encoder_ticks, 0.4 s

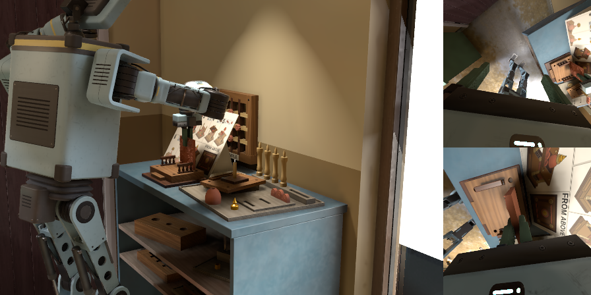R joints 81 28 -79 93 74 -92 -6, 471 -119 143, 1 2 -100, 94 -35 0, 10. L joints 127 62 -85 118 116 -108 88, 333 294 422, 0 0 -100, 46 -89 0, 110. Torso joints 511. Base. Camera -1262 -1600 610, 78 59 -21, 60 -80 0
2968,2367,1153,3106,2890,998,1976,10,3488,2754,1078,3393,3368,814,3055,110,511,0,0,2048

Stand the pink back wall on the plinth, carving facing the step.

2955,2366,1145,3099,2878,1010,1972,0,3490,2753,1079,3392,3369,813,3055,110,510,0,0,2048
